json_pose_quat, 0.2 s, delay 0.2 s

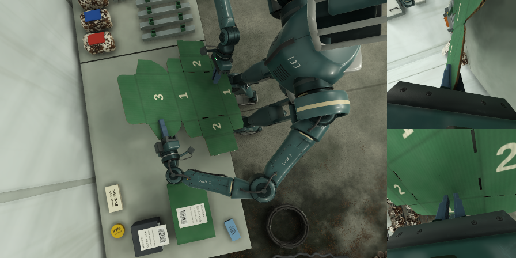R 341 -15 884, 23 43 -87, 15 -90 -40, 12. L 587 179 990, 18 -97 -14, 48 21 -85, 3. Base. Camera 480 336 1822, -2 -14 -99, -99 11 0
{"right": {"position": [0.341, -0.015, 0.884], "rotation": [0.216, -0.966, -0.051, -0.130], "gripper": 0.012}, "left": {"position": [0.587, 0.179, 0.990], "rotation": [0.229, 0.131, 0.743, -0.615], "gripper": 0.003}, "base": [0.000, 0.000, 0.000]}

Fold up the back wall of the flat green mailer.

{"right": {"position": [0.377, -0.012, 0.857], "rotation": [0.220, -0.965, -0.049, -0.137], "gripper": 0.000}, "left": {"position": [0.600, 0.180, 0.984], "rotation": [0.263, 0.160, 0.736, -0.603], "gripper": 0.000}}
